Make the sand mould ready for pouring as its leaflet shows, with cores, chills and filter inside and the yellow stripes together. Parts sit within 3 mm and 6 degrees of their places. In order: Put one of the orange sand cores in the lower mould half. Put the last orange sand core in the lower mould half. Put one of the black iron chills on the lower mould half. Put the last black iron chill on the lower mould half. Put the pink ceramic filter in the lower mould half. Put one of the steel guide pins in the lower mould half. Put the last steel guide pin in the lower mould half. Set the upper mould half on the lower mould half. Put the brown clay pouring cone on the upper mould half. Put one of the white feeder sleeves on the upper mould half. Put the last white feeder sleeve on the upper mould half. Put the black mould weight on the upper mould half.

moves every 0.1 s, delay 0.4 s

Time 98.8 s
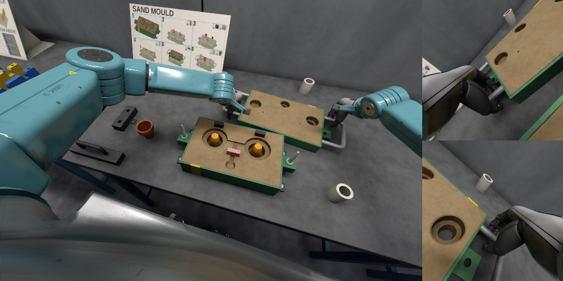C557 R619627354500600500540500592027t515526625i524568626m506568625e613564260 L523627364500600500459500409027t515474625i524432626m507432626e445555322

Rt500505500i499493500m500495500 Lt500494500i500506500m500506500
Rt500505500i500493500m500495500 Lt500494500i500506500m500506500
Rt500505500i500493500m500495500 Lt500494500i500506500m500506500
Rt500505500i500493499m500495500 Lt500494500i500507500m500506500
Rt500505500i500494499m500495500 Lt500494500i500507500m500506500
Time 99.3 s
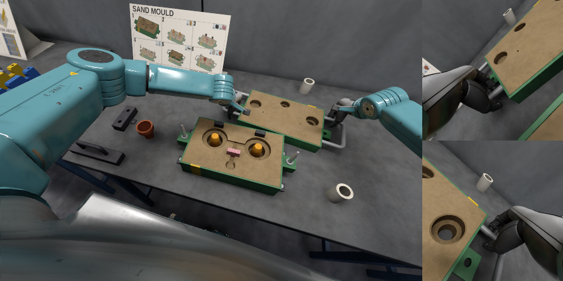C557 R619627354500600500540500592016t515532625i524562626m506563625e613564260 L523627364500600500459500409015t515468625i524438626m507437626e445555322

Rt500506500i500498500m500495500 Lt500497499m500504499
Rt500500499m500495500 Lt501488495i498506497m499504497
Rt500506498i498496499m500499499 Lt503476489i496513493m499509494
Rt502519493i497489496m499494496 Lt505466482i495517491m498513492
Rt504531486i496484492m499490493
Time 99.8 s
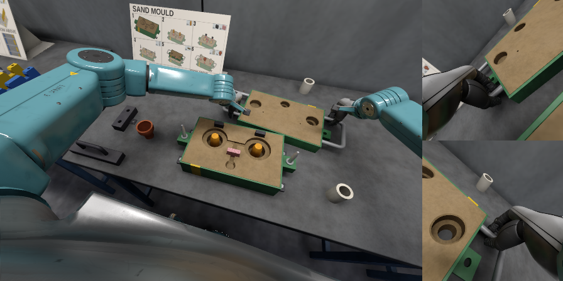C557 R619627354500600500540500592003t515537625i525554626m506556625e613564260 L523627364500600500459500409001t515462626i525445627m507447626e445555322

Rt505535482i495481491m499487493 Lt504470484m498510494
R500498501500500500500m499490494 L501496501m497509495
R500494502t504532483e502494502 L501493501
R501488502t504531484 L501488502m500509495
R501482502 L501481502e498487503
